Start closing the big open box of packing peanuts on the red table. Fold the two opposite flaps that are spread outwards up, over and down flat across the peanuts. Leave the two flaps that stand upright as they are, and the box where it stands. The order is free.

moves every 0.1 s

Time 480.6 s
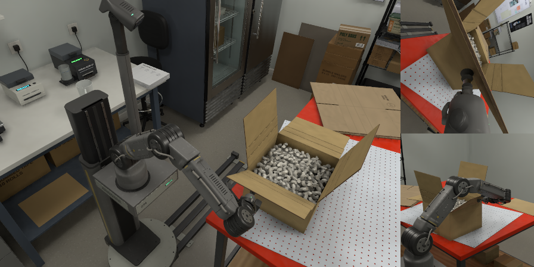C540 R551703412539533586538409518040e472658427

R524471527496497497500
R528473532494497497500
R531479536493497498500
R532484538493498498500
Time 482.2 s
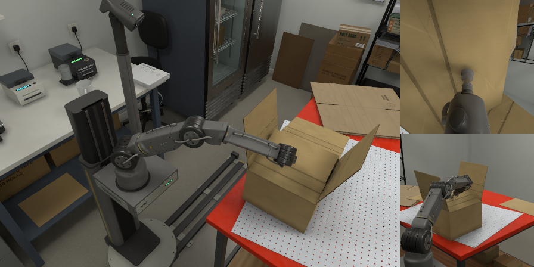C540 R596720466532573561533431565040e496673456

R502525501492500503500
R500515499495500502500
R500506500
R500502500
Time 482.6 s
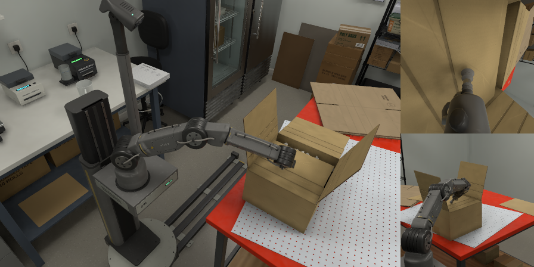C540 R597728466530578555535437570040e497676458

hold
R500500500
R500498500
R500491500498500499500
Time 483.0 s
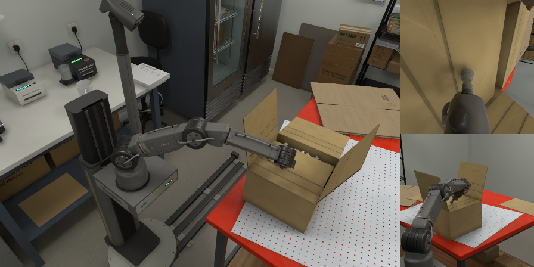C540 R597728466530578555535437570040e497676458

R499482499496500499500
R497472497493500499500
R495466492491500499500
R491463486488501500500
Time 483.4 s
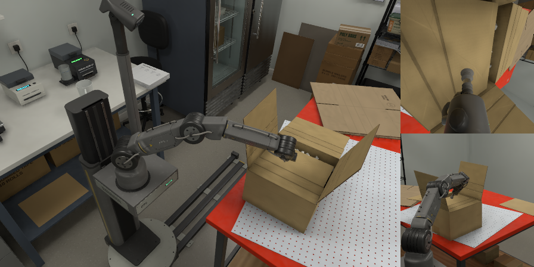C540 R595716464531582547534444575040e495670460

R488463479485502501500
R485465474484502502500
R483468472484502502500
R482470470484503503500e490486508
